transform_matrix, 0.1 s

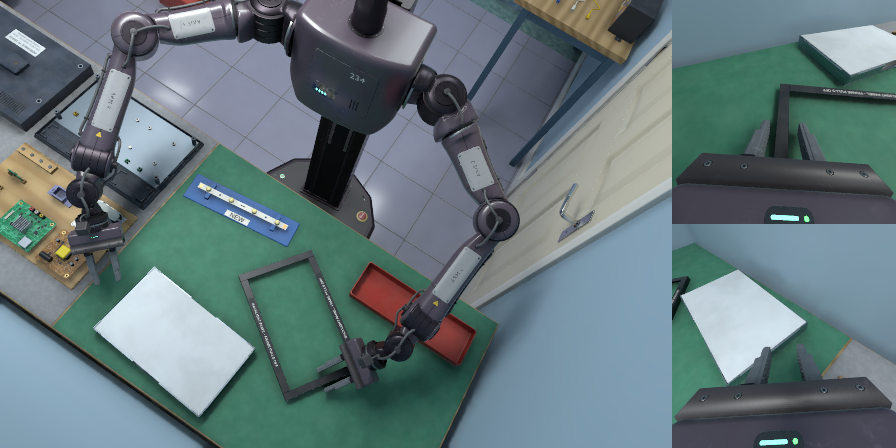R 722 -288 85, 59 52 -61, 66 -75 0, 36. L 686 284 26, 61 -55 -57, -66 -75 0, 40. Base. Camera 918 178 1331, -43 -3 -90, -42 89 17
right matrix: 0.461 0.661 0.592 0.722 0.405 -0.751 0.522 -0.288 0.790 -0.001 -0.613 0.085; gripper: 0.036
left matrix: 0.430 -0.662 0.614 0.686 -0.375 -0.750 -0.545 0.284 0.821 0.004 -0.570 0.026; gripper: 0.040
base: 0.000 0.000 0.000

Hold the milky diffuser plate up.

right matrix: 0.461 0.661 0.593 0.722 0.405 -0.751 0.522 -0.288 0.790 0.000 -0.613 0.085
left matrix: 0.429 -0.662 0.615 0.686 -0.375 -0.750 -0.545 0.284 0.822 0.004 -0.570 0.026
